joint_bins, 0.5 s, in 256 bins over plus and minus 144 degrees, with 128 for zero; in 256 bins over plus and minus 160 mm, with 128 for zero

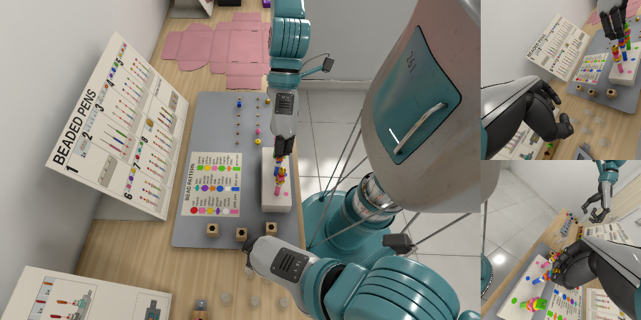R joints 86 24 -98 112 75 -47 7, 361 41 175, -1 -2 -100, 11 99 -2, 7, tips 15 35 124, 24 57 125, 7 57 125. L joints 83 88 -90 130 73 -45 16, 393 312 212, 0 -1 -100, -86 51 0, 13, tips 17 -27 106, 17 -66 107, 6 -44 74. Torso joints 359. Base. Camera 438 398 660, 2 -55 -84, -100 -3 -1

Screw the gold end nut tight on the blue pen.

119 120 133 136 97 93 187 0 128 128 128 128 128 128 128 128 128 128 128 128 128 128 128 128 35 128 128 128 128 128 128 128 128 128 128 128 128 128
